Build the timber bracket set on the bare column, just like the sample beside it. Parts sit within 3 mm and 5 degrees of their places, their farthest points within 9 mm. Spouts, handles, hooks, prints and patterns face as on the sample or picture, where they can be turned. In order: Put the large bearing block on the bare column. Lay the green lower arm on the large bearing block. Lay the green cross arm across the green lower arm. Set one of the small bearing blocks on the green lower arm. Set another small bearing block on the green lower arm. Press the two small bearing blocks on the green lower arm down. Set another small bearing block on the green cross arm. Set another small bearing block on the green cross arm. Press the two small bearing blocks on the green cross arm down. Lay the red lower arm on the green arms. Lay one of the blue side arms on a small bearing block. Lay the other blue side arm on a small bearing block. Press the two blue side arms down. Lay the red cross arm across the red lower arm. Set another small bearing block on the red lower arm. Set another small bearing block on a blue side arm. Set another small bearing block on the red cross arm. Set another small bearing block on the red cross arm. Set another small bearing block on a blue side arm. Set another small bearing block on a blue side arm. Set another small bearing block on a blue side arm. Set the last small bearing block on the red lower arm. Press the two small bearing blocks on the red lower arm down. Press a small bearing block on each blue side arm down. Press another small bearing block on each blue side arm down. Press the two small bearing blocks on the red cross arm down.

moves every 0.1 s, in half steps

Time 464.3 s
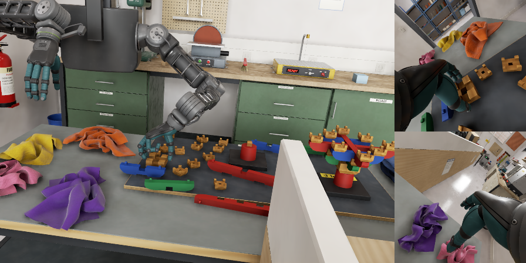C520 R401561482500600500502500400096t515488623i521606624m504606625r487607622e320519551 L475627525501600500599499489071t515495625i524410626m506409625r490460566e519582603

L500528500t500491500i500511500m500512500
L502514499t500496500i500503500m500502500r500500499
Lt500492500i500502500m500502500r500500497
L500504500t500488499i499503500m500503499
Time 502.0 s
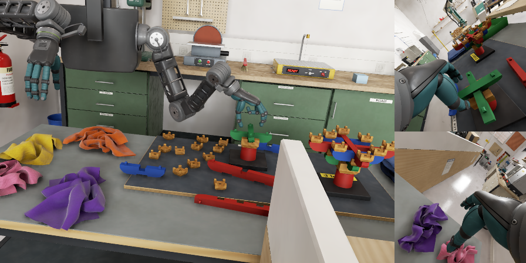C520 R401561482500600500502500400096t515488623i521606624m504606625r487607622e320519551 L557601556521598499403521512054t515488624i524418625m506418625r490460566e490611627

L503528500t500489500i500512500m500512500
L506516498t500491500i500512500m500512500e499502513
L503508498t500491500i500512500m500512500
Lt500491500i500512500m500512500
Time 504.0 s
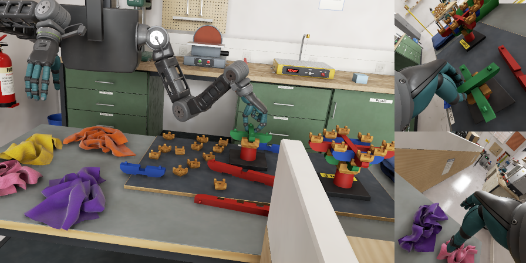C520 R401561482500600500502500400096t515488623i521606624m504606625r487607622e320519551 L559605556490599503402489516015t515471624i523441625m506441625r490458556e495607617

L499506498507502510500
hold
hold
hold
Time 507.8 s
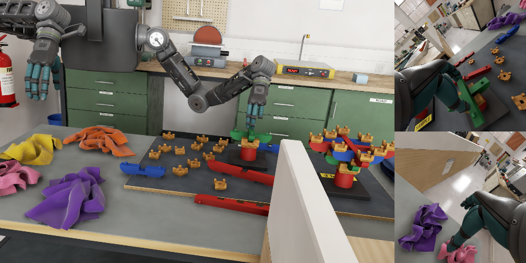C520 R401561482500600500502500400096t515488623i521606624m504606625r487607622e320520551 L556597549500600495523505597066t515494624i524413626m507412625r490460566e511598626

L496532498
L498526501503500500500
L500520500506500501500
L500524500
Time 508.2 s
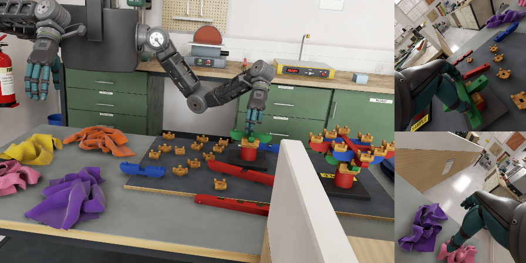C520 R401561482500600500502500400096t515488623i521606624m504606625r487607622e320519551 L556601549500600496523504597066t516494624i524413626m507412625r490460566e510599627

L498526501506498501500m499501500
L497524502507498500500
L498518501
hold
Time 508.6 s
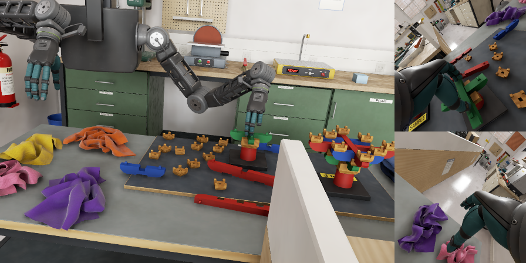C520 R401561482500600499502499400096t515488623i521606624m504606625r487607622e320520551 L556603548500600499523501597067t516494624i524413626m507412625r490460566e510598627

L498516504m499501501
Lt499499501
hold
L498508501t498499501
L500496500500500500500
L492480499499496498500t499500500i500499500
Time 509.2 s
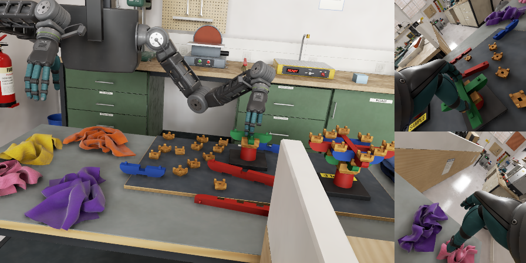C520 R401561482500600500502500400096t515488623i521606624m504606625r487607622e320520551 L556603549500600500523500597066t515493625i524413626m506412625r490460566e511598627

L479464498499490498500t500495500i500502500m500503500r500500499
L476464497498488501500t501488499i500505500m500506499r500500497
L486482500t501503500i500499500m501500500r500500501
L496496501t500505500i500498500m500497500
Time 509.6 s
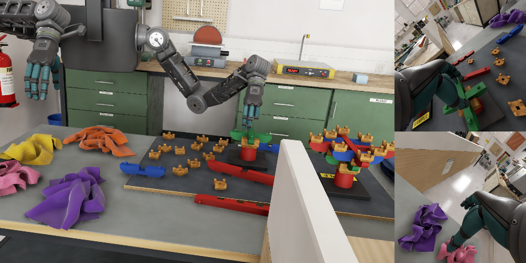C520 R401561482500600500502500400096t515488623i521606624m504606625r487607622e320520551 L552597548500600499517501599055t515486625i524415626m506417625r490460564e510599627

Lt500507500r500500502
Lm500498500
L494500499500498500500t500503500i500498500m500498500
L460500499502488499500
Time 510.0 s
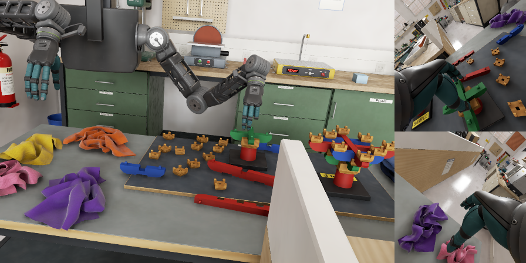C520 R401561482500600500502500400096t515488623i521606624m504606625r487607622e320520551 L551597548500600499516501599068t515495625i524412626m506412625r490460566e510599627

L420502498502476499500m500498500
L393514497500470500500
L393528497501468502500
L406548498501468502500
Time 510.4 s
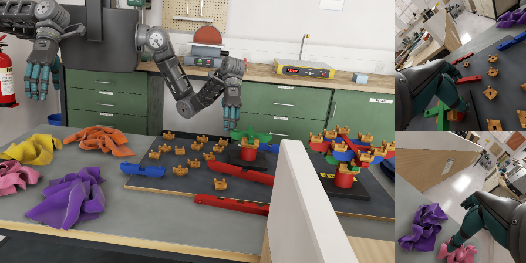C520 R401561482500600500502500400096t515488623i521606624m504606625r487607622e320520551 L531601547501600500495500600070t515496625i524411626m506411625r490460566e499606631

L422566497501470502500
L440586498501470502500
L460592499500470500500
L480580499500476500500e451512542
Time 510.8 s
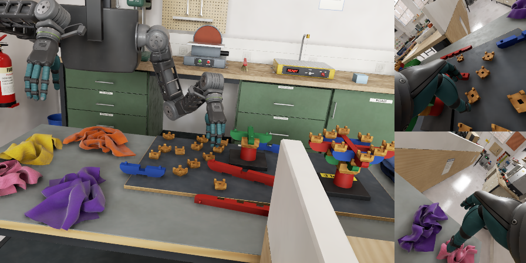C520 R401561482500600500502500400096t515488623i521606624m504606625r487607622e320520551 L520618547501600501474500597070t515496625i524411626m506411625r490460566e483613639

L490558500500484500500e483500539
L499534498e501496526
L500518500
L500508500500500500500
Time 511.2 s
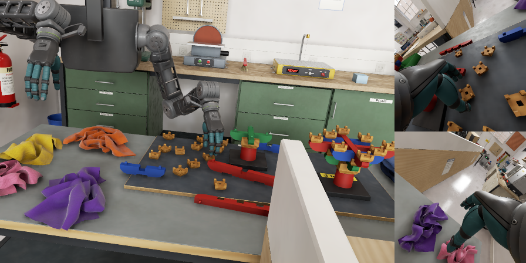C520 R401561482500600500502500400096t515488623i521606624m504606625r487607622e320519551 L520624547501600501470499595070t515496625i524411626m506411625r490460566e481613644

L500504500
hold
hold
hold
L500520500t500491500i500510500m500512500
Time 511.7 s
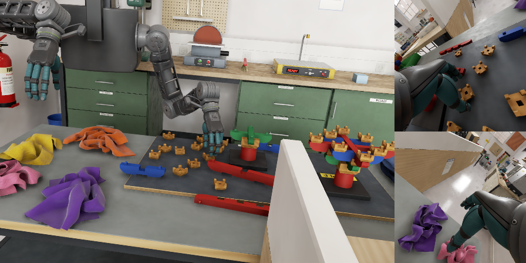C520 R401561482500600500502500400096t515488623i521606624m504606625r487607622e320519551 L520624547501600501470499595070t515496625i524411626m506411625r490460566e481613645

L502536499
L501540502t500491500i500510500m500512500e496498515
L500526500t500492500i500512500m500512500e508494519
L500514500t500491500i500512500m500511500e517492517
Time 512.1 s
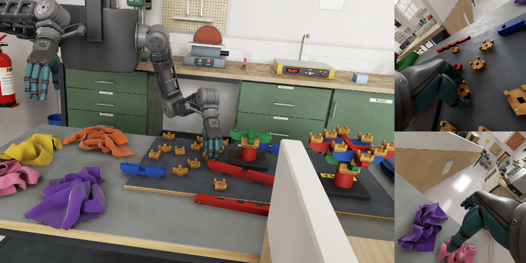C520 R401561482500600500502500400096t515488623i521606624m504606625r487607622e320519551 L520631547501600501470499595046t515486625i524424626m506425625r490460566e480613647

L500506500t500490500i500506500m500505500e518492515
Lt500490500i500505500m500504500e511494509
Lt500497499i500504499m500503499r500500499
L500492500t501495498i499507498m500506498r500500497
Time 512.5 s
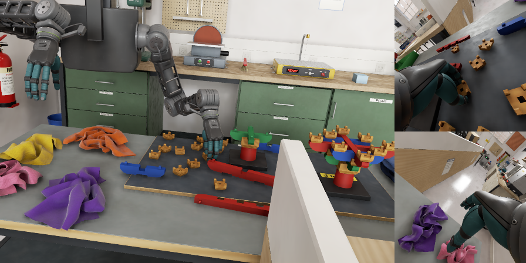C520 R401561482500600500502500400096t515488623i521606624m504606625r487607622e320519551 L520632547501600501470499595033t515479625i524431626m506431626r490460566e483611649

L500478500t501491497i499508498m500507497
L502452499500504500500i499506499r500500497
L504428499500510500500t501487498i499507499m500505499r500500497
L510408500500516500500
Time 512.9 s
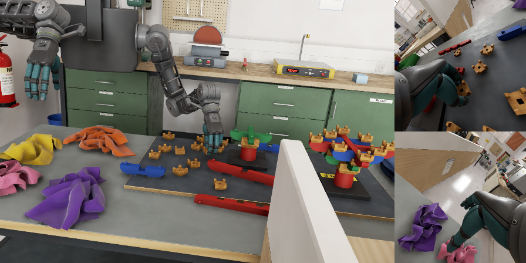C520 R401561482500600500502500400096t515488623i521606624m504606625r487607622e320519551 L520626547501600501471499596032t515480624i524433625m506433624r490460563e486611647

L517398500500518500500r500500497
L529396499501518502500
L542402500501516502500t501488498m500506498r500499497
L560414499500518500500
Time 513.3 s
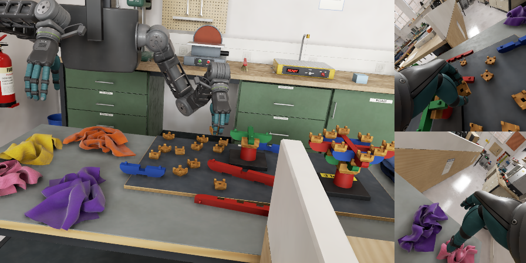C520 R401561482500600500502500400096t515488623i521606624m504606625r487607622e320519551 L524605547500600501483499599031t515480624i523433626m506433625r490460559e499606639

L578428499500518500500
L592450499500518500500r500499498
L601472497502516499500
L605490497502516499500
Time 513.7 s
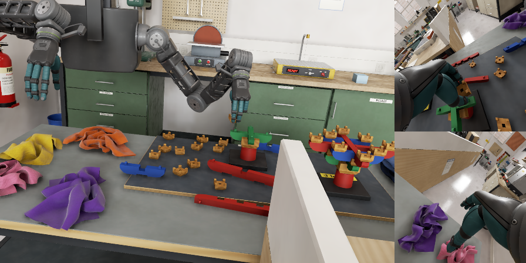C520 R401561482500600500502500400096t515488623i521606624m504606625r487607622e320519551 L543592547500600501497499600031t515480624i523433626m507433625r490458556e511597633

L608502497500518500500
L608510497500518500500
L603518496500516500500
L578524496500512500500
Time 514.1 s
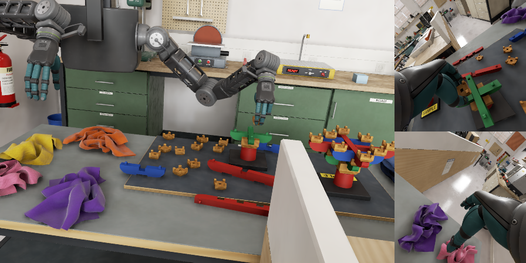C520 R401561482500600500502500400096t515488623i521606624m504606625r487607622e320519551 L562593546500600501508499600031t515480624i523433626m507433625r490458556e520589629

L552526497499508498500
L524522500
L510516500
L502508499500500500500
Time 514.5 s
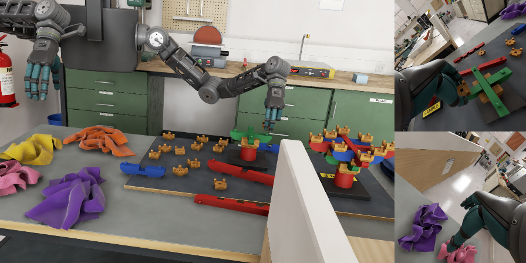C520 R401561482500600500502500400096t515488623i521606624m504606625r487607622e320519551 L571597546500600501513499599031t515480624i523433626m507433625r490458556e522586628

hold
hold
hold
L500506500499504498500
L500512500497508500500
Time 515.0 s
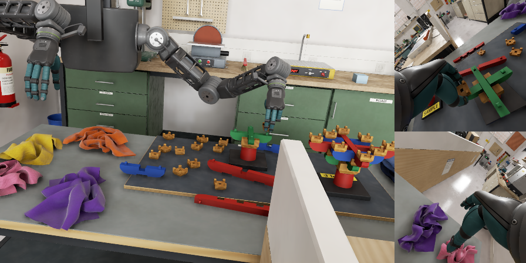C520 R401561482500600500502500400096t515488623i521606624m504606625r487607622e320519551 L572598546500600501514499599031t515480624i523433626m507433625r490458556e522586628

L500514500
L500512500
L500510500
L498510501
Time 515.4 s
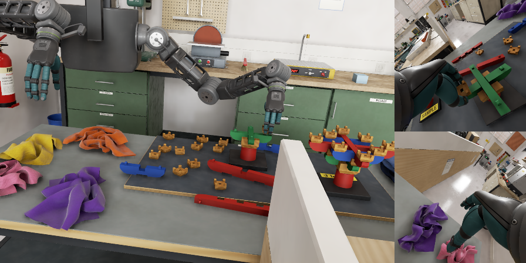C520 R401561482500600500502500400096t515488623i521606624m504606625r487607622e320519551 L571601546500600500516500599031t515480624i523433626m507433625r490458556e521587628

L498506501503502500500
hold
hold
L498504501500500500500
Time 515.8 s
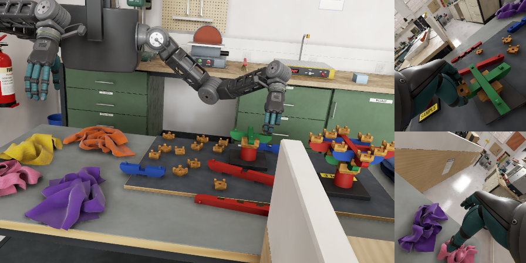C520 R401561482500600500502500400096t515488623i521606624m504606625r487607622e320519551 L571601546500600501517499599031t515480624i523433626m507433625r490458556e522587628

hold
L498502501t501494499i500503499m500503499
L498500501t499500500i500501500m500501500
Lt500502500i500498500m500498500
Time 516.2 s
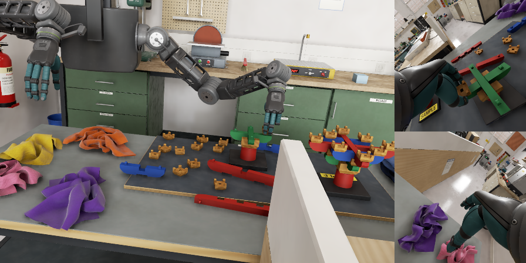C520 R401561482500600500502500400096t515488623i521606624m504606625r487607622e320519551 L571601546500600501517499599033t515481624i524433626m507433625r490458556e522587628

Lt500504500i500496500m500496500
L500494500t500509500i500486500m500487500r500501502
L500484500t500517500i500478500m500478500r500501505
L493462497500502500500t500512500i500483500m500482500r500502506
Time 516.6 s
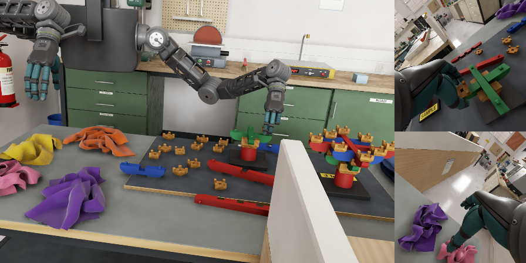C520 R401561482500600500502500400096t515488623i521606624m504606625r487607622e320519551 L571600546500600501517499599055t515490625i524419626m507420625r490459558e522586628

L480442492500508500500m500490500r500501506
L456442480499514498500r500500505
L426468469502516499500e493506483
L405504462500518500500t500499500r500500502
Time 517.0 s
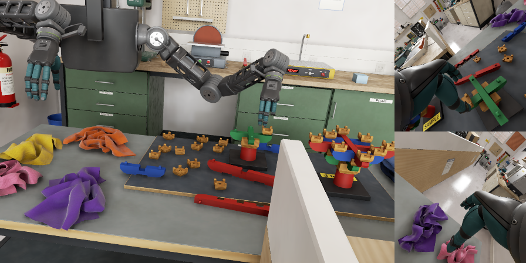C520 R402561482500600500502500400096t515488623i521606624m504606625r487607622e320519551 L563590543501600501525499597071t515497624i524411626m507410625r490459565e523585625

L397528458500518500500
L400540458500518500500
L403546460501518502500
L405548462500520503500
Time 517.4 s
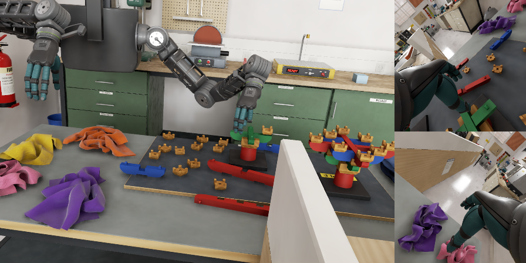C520 R401561482500600500502500400096t515488623i521606624m504606625r487607622e320519551 L543597534501600501537498593070t515496624i524410626m507410625r490460566e518591624

L403550460498520501500
L403548460498518501500
L403550460500518500500
L405548462500518500500
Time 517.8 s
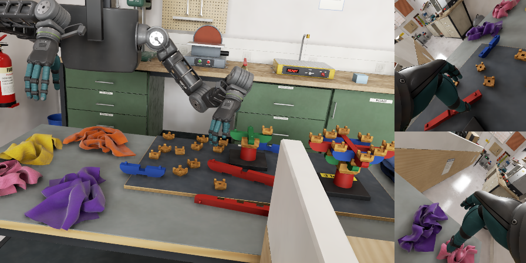C520 R401561482500600500502500400096t515488623i521606624m504606625r487607622e320519551 L524607526501600501549498587070t515496624i524410626m507410625r490460566e512596622

L405550459500518500500
L406550461498518501500
L406552461498518501500e464522474
L417548466498516501500e464520474
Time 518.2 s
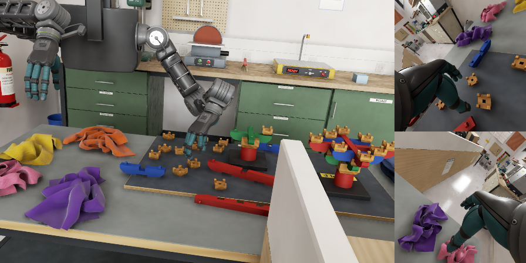C520 R401561482500600500502500400096t515488623i521606624m504606625r487607622e320519551 L507616519501600501558499581070t515496624i524410626m507410625r490460566e506600617

L434540473500514500500
L458528483500508500500
L479518491500504500500
L490510497
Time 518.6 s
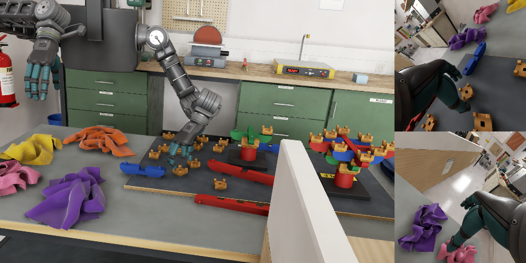C520 R401561482500600500502500400096t515488623i521606624m504606625r487607622e320519551 L495624514501600501565498576070t515496624i524410626m507410625r490460566e502602614

hold
hold
hold
L502520499t500489500i500510500m500512500
L502536499
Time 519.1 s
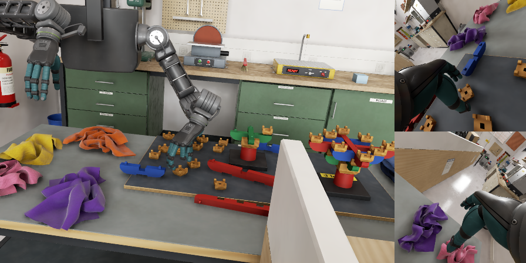C520 R401561482500600500502500400096t515488623i521606624m504606625r487607622e320519551 L495626514501600501565499576066t515494625i524412626m507413626r490460566e502602614

L500540500t500489500i500510500m500512500
L500526500498500501500t500490500i500511500m500513500
L502516499t500491500i500513500m500512500
Lt500491500i500507500m500506500
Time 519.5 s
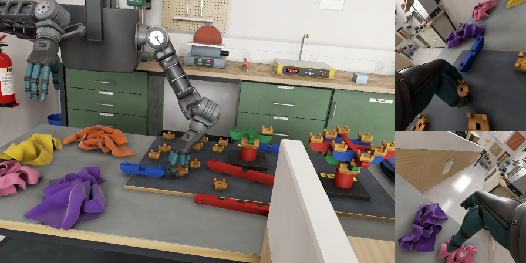C520 R401561482500600500502500400096t515488623i521606624m504606625r487607622e320519551 L495632514500600501565499576040t515481625i524425626m507428626r490460566e501603615

L500502500t500501500i500506500
L500498500t501497499i500502499m499503499
L500490500t501493498i499505498m499505498r500500498
L501476502500502500500t501488497i499505498m500506498r500500497
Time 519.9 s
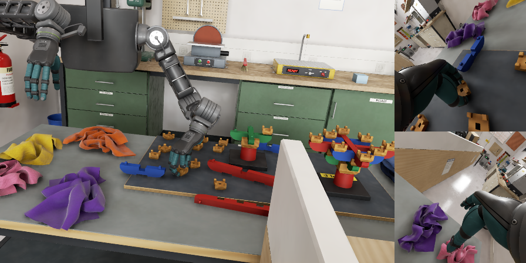C520 R401561482500600500502500400096t515488623i521606624m504606625r487607622e320519551 L495631514500600500565499576033t515480624i524431625m506432625r490460565e501603615

L506452505500512500500
L515430511500522500500t501488498i500506499m500506498r500500497
L533418523500532500500r500500497
L547418535502536499500
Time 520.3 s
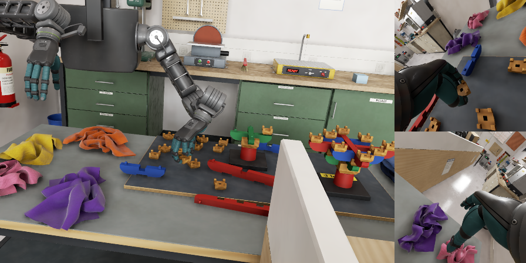C520 R401561482500600500502500400096t515488623i521606624m504606625r487607622e320519551 L497621515500600500572500570032t515479624i524431625m507432625r490460562e506599613

L560426546502540499500r500500497e542462490
L566434549500540500500e552454500
L571442552501540502500e572434518
L576448556503540500500t500488498r500499498e586412532
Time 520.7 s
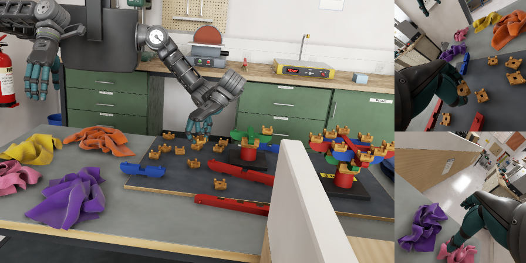C520 R401561482500600500502500400096t515488623i521606624m504606625r487607622e320520551 L510605525500600500590500545032t515479624i524432625m506432625r490460559e517589614

L579452559503540500500e584402539
L577456561500538500500e574398538
L577460561500538500500t501488498r500499499e562396539
L579464559500540500500e550396533
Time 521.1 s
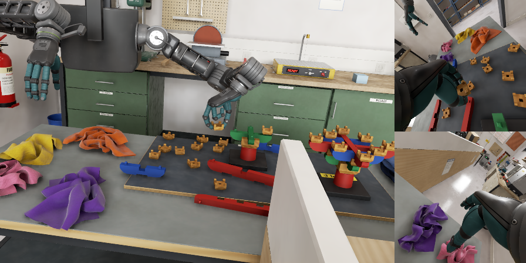C520 R401561482500600500502500400096t515488623i521606624m504606625r487607622e320519551 L526596538500600500598499519032t514479624i524432625m506432625r490459557e532569622

L582476560503540500500e540398528
L578492558503538500500r500499499e529406524
L558514544500530500500e518434515
L534530527500522500500e506470505
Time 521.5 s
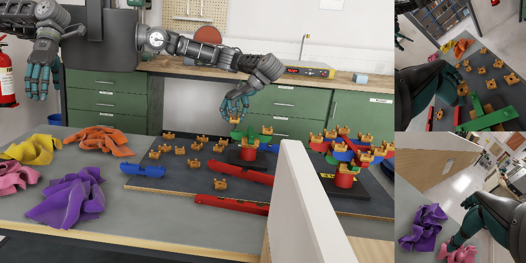C520 R401561482500600500502500400096t515488623i521606624m504606625r487607622e320519551 L541593549500600500600500494032t514479624i524432625m506432625r490457556e538551626

L514532512500512500500
L505520504
hold
hold
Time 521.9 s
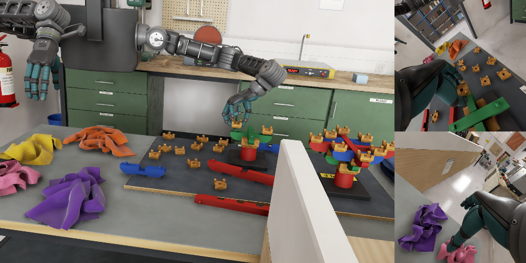C520 R401561482500600500502500400096t515488623i521606624m504606625r487607622e320519551 L543598551500600500599500488031t514479624i524432625m506432625r490457556e538551626

hold
L497506500500504500500
L497514500497506500500
L499516498
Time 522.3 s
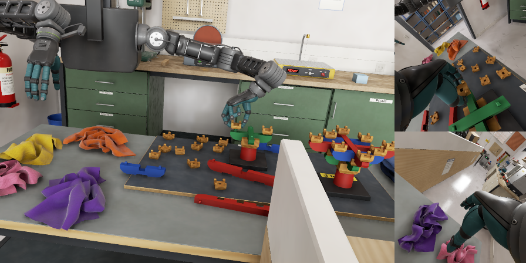C520 R401561482500600500502500400096t515488623i521606624m504606625r487607622e320519551 L543599550500600499599500486031t514479624i524432625m506432625r490457556e538551626

L500514500500502500500
L500510500
L500508500
hold
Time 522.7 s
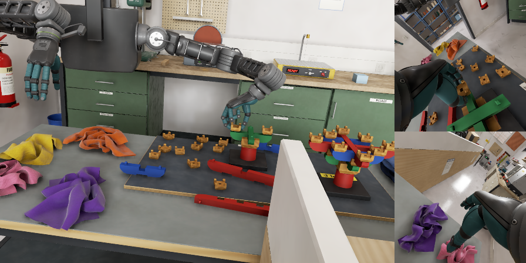C520 R401561482500600500502500400096t515488623i521606624m504606625r487607622e320519551 L543601550500600500599500485031t514479624i524432625m506432625r490457556e538552626

hold
Lt501491498i499504499m500505499
L500502500t500497500i500501500m500502500
Lt500501500i500499500m500499500
L500498500t500503500i500497500m500497500
L500490500t500505500i500495500m500495500
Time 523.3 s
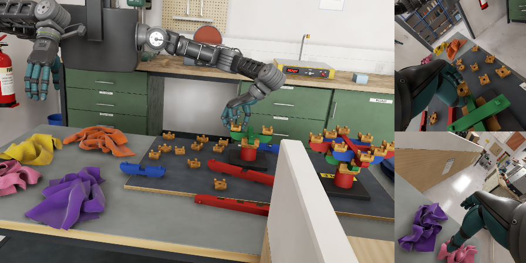C520 R401561482500600500502500400096t515488623i521606624m504606625r487607622e320519551 L543601550500600500599500485035t514480624i524430625m507431625r490457556e538553626

L500480500500498500500t501516500i500483500m500482500r500502504
L500478500500488500500t501526500i500473500m500472500r500503506
L501482502500476500500t501524499i500475500m500472499r500503507
L503490500500466500500r500501506
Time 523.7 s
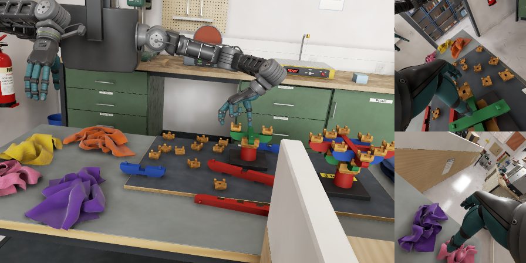C520 R401561482500600500502500400096t515488623i521606624m504606625r487607622e320519551 L543597550500600500600500493085t515504625i524404626m507404626r490460561e539551628

L503492500500460500500t500506499i500493499r500500504
L503494500500458500500r500499503
L506494501500460500500
L507496500500460500500
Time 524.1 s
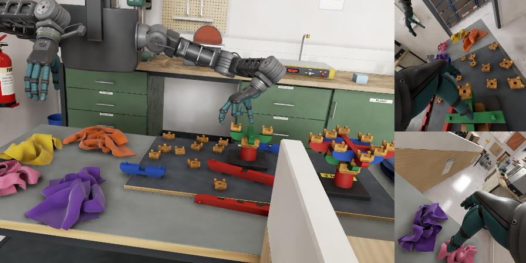C520 R401561482500600500502500400096t515488623i521606624m504606625r487607622e320519551 L543596550500600500597500524096t515510624i524397625m507397625r490460566e537558633

L506496498500460500500
L504496499500460500500
L504496499500460500500
L507496500500460500500
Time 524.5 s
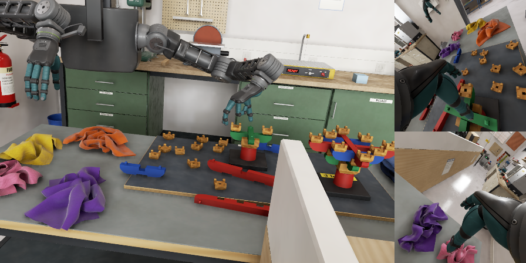C520 R401561482500600500502500400096t515488623i521606624m504606625r487607622e320519551 L544595550501600500588499547096t515510624i524397625m507397625r490459566e534565638

L507496500500460500500
L506498498500460500500e490520527
L506498498499460498500
L507498500499460498500
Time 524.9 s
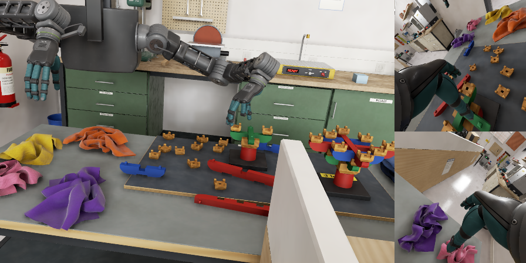C520 R401561482500600500502500400096t515488623i521606624m504606625r487607622e320520551 L546595550501600500572499570096t515510624i524397625m507397625r490459566e532569643

L507498500500460500500
L506498498500460500500
L506498498500460500500
L506498498500460500500
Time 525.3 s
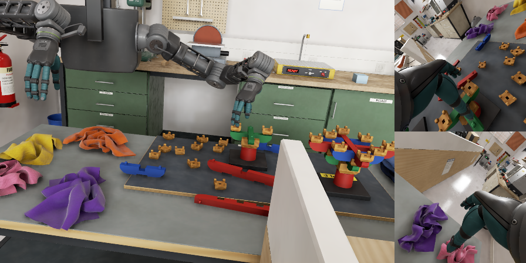C520 R401561482500600500502500400096t515488623i521606624m504606625r487607622e320520551 L547594550501600501546499589096t515510624i524397625m507397625r490459566e529573647

L507500500500460500500
L506500501499460498500
L507498500497460500500
L506498498498460501500
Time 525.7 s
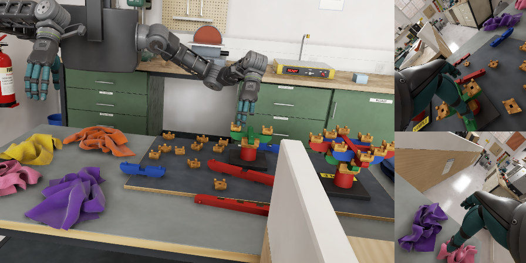C520 R401561482500600500502500400096t515488623i521606624m504606625r487607622e320520551 L549594550501600500520500598096t515510624i524397625m507397625r490459566e527577651

L506498498500462500500e493504515
L506500498500462500500
L507500500499460498500
L507500500500460500500
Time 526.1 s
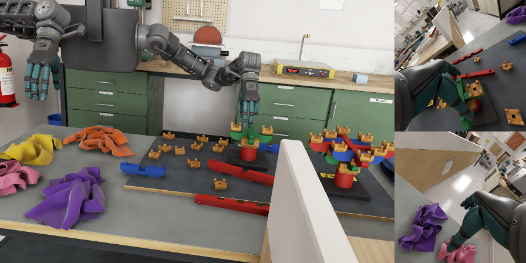C520 R401561482500600500502500400096t515488623i521606624m504606625r487607622e320520551 L550594549502600500496500600096t515510624i524397625m507397625r490459566e525578653

L506498498500460500500
L506498498500460500500
L506498498499460498500
L507500500499460498500
